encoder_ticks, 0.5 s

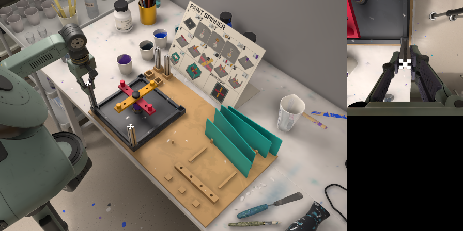R joints -115 107 66 119 64 101 76, 462 295 167, 0 0 -100, -100 -8 0, 19. Torso joints 590. Camera 146 -634 1195, 37 48 -80, 78 -62 -1
739,3262,2804,3397,2773,3201,2908,19,590

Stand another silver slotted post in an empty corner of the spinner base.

742,3258,2816,3407,2785,3195,2903,12,590
